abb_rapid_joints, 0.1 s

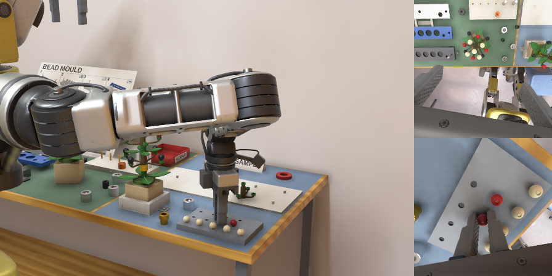R joints 100 45 -120 103 -87 66 87, 437 -212 24, 0 0 -100, -52 -85 0, 14. L joints 153 40 -124 76 132 -113 30, 400 280 442, 0 0 -100, 0 -100 0, 110. Torso joints 350. Base. Camera -400 -930 527, 71 65 -28, 67 -74 0
T_ROB_R: MoveAbsJ [100.2,44.6,-120.1,102.7,-87.5,66.1,86.9], vmax, fine, tool0;
T_ROB_R: g_MoveTo 14.2;
T_ROB_L: MoveAbsJ [153.4,39.6,-123.7,76.1,131.7,-112.6,30.5], vmax, fine, tool0;
T_ROB_L: g_MoveTo 110.0;
Set_torso [350.4];
Set_base [0.0,0.0,0.0];

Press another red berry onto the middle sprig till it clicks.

T_ROB_R: MoveAbsJ [104.0,45.4,-117.9,104.3,-84.5,70.3,86.4], vmax, fine, tool0;
T_ROB_R: g_MoveTo 11.4;
Set_base [0.1,0.1,0.0];
